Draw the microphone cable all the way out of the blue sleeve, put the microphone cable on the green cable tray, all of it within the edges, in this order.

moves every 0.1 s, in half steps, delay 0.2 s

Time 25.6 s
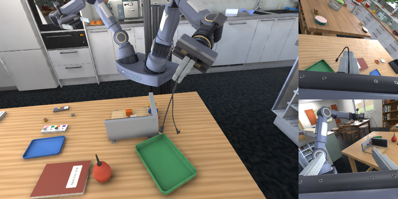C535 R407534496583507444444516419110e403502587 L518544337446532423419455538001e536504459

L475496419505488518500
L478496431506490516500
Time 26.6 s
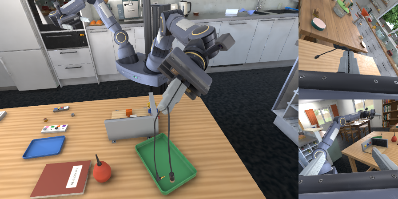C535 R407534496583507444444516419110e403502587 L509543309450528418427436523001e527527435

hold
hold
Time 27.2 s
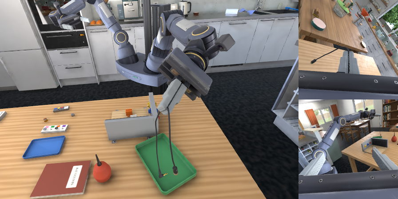C535 R407534496583507444444516419110e403502587 L509543309450528418427436524001e527527435

hold
hold
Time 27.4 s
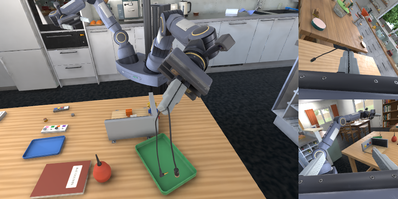C535 R407534496583507444444516419110e403502587 L509543309450528418427436524001e527527435

hold
hold
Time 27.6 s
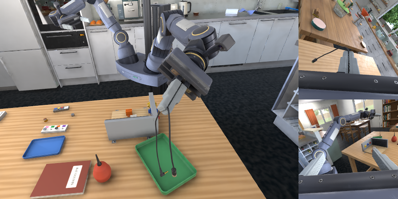C535 R407534496583507444444516419110e403502587 L509543309450528418427436524001e527527435

hold
hold
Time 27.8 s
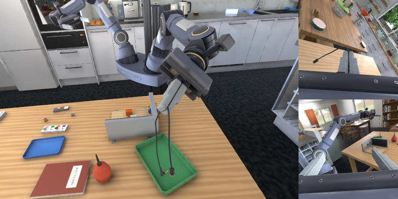C535 R407534496583507444444516419110e403502587 L509543309450528418427436524001e527527435

hold
hold
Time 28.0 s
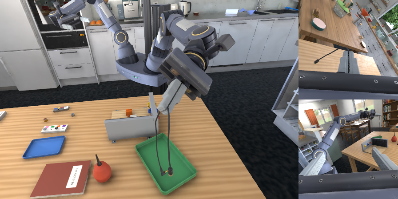C535 R407534496583507444444516419110e403502587 L509543309450528418427436524001e527527435

hold
hold
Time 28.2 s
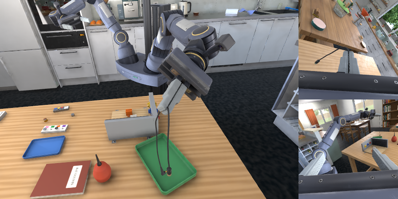C535 R407534496583507444444516419110e403502587 L509543309450528418427436524001e527527435

hold
hold
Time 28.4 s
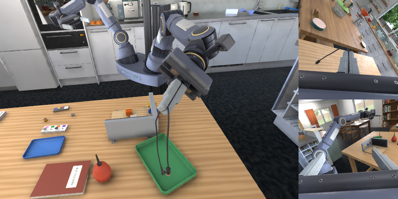C535 R407534496583507444444516419110e403502587 L509543309450528418427436524001e527527435

hold
hold
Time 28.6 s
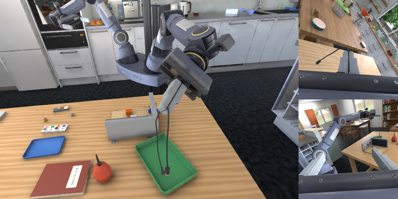C535 R407534496583507444444516419110e403502587 L509543309450528418427436524001e527527435

hold
L501504503
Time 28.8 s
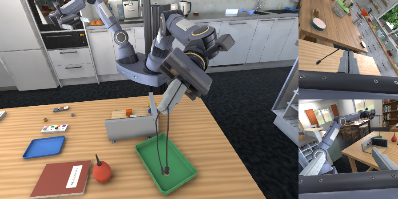C535 R407534496583507444444516419110e403502587 L509543309450528418427436524001e527527435

L500512504
L502526505
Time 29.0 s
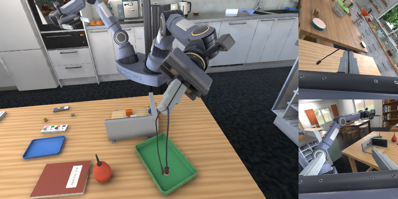C535 R407534496583507444444516419110e403502587 L509543309450528418427436524001e527527435

L504536506502498501500
L505546509
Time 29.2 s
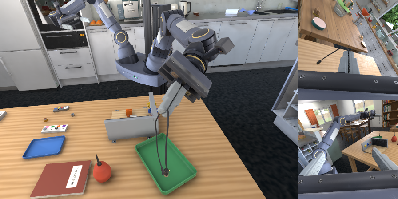C535 R407534496583507444444516419110e403502587 L509546309450528418427436524001e527527435

L507548514
L514548522502498496500
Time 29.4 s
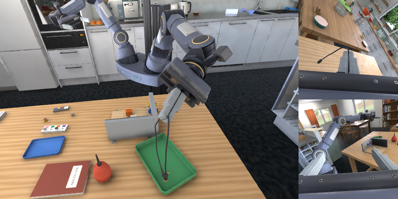C535 R407534496583507444444516419110e403502587 L509550309450528418427436523001e528526435

L520544529502496495500
L523542537505496494500
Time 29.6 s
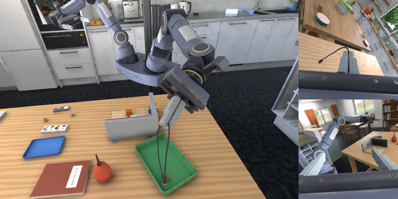C535 R407534496583507444444516419110e403502587 L510556311450528418427436522001e529526435

L528538541506496492500
L529536542506496492500
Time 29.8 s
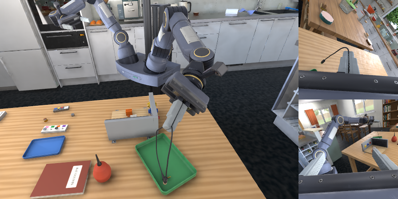C535 R407534496583507444444516419110e403502587 L512561314452530417425437520001e530524437

L531536543506496492500
L531534543506496492500
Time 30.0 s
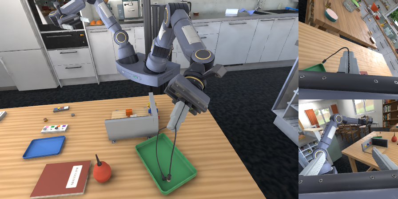C535 R407534496583507444444516419110e403502587 L515565318455534417423439518001e532521440

L530528540504496491500
L532522536503498493500
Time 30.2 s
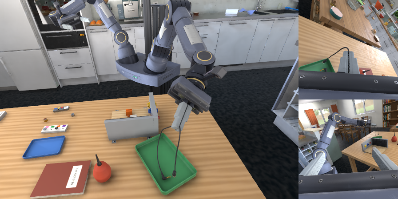C535 R407534496583507444444516419110e403502587 L519569322457537418421441515001e533518442

L533516535502498495500
L533510530502500496500
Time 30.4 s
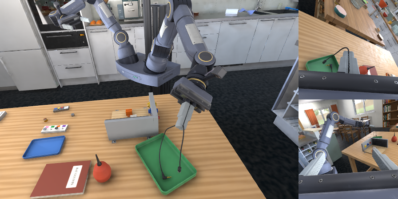C535 R407534496583507444444516419110e403502587 L522572326459539417418444513001e534516444

L530510527502502496500
L522520523504502495500
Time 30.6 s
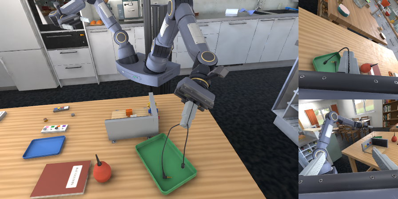C535 R407534496583507444444516419110e403502587 L525574330461541418417445512001e536514446

L511530518505500494500
L498542514508502493500
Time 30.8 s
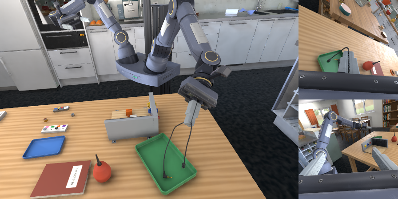C535 R407534496583507444444516419110e403502587 L529576332461542418417446512001e537514448

L489554510512502492500
L483560508513502491500
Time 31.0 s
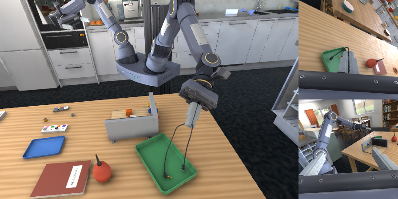C535 R407534496583507444444516419110e403502587 L529580334462545419416448511001e538514448

L478558505512500492500
L472550503512500497500
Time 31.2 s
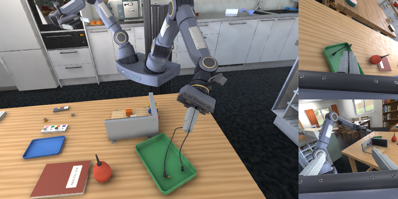C535 R407534496583507444444516419110e403502587 L528586335462550422414450510001e537515446

L466546498513498499500
L462538492514496504500
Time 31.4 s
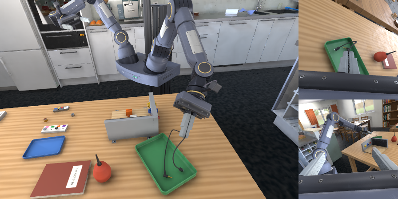C535 R407534496583507444444516419110e403502587 L525592335463554424413452507001e535516444

L455534488514496508500
L455530488515494511500
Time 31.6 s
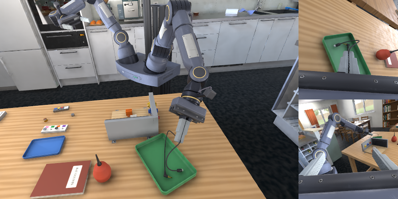C535 R407534496583507444444516419110e403502587 L521597334464558427413451504001e533518442

L458530490518492515500
L459528493520490518500
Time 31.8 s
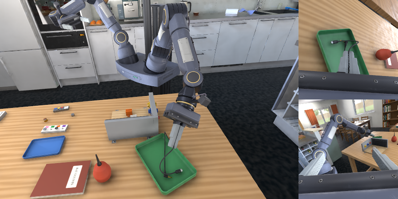C535 R407534496583507444444516419110e403502587 L516601332463560429415448500001e530521439

L463528494522488519500
L465524495522488519500
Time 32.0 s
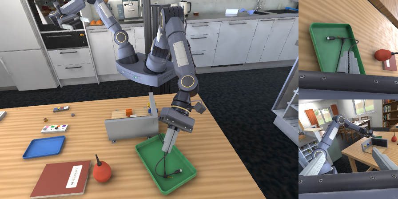C535 R407534496583507444444516419110e403502587 L512604331462563433418443493001e527524437

L471522496520488518500
L479514497516490514500
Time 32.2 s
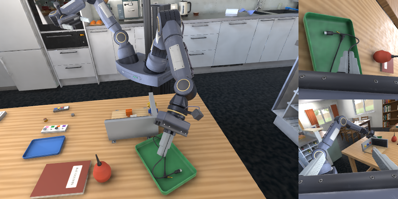C535 R407534496583507444444516419110e403502587 L508608331460566436423438485001e523526434

L489508500509494509500
L495502502
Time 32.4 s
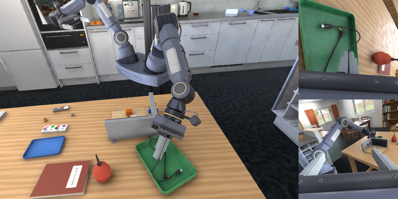C535 R407534496583507444444516419110e403502587 L505610330458568440428435477001e521529433

hold
hold
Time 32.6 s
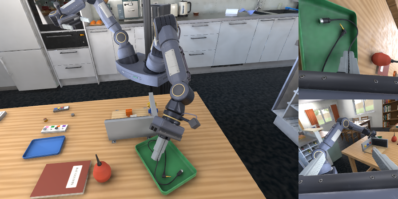C535 R407534496583507444444516419110e403502587 L504611330458569441430434474001e519531432

hold
hold
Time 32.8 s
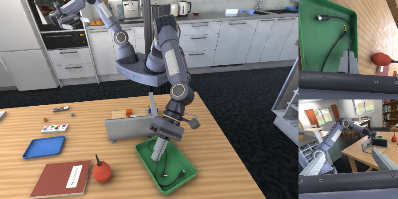C535 R407534496583507444444516419110e403502587 L504611330458569441430434474001e519531432

hold
hold
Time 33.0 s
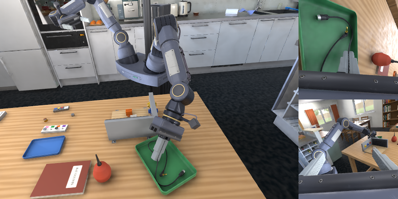C535 R407534496583507444444516419110e403502587 L504611330458569441430434474001e519531432

hold
hold
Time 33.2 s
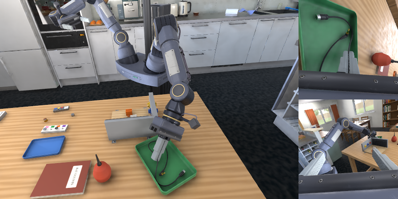C535 R407534496583507444444516419110e403502587 L504611330458568441430434474001e519531432

hold
hold
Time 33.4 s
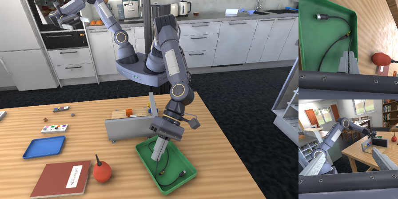C535 R407534496583507444444516419110e403502587 L504611330458568441430434474001e519531432

hold
hold
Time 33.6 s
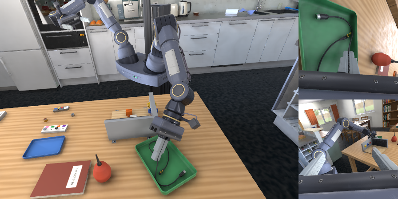C535 R407534496583507444444516419110e403502587 L504611330458568441430434474001e519531432

hold
hold
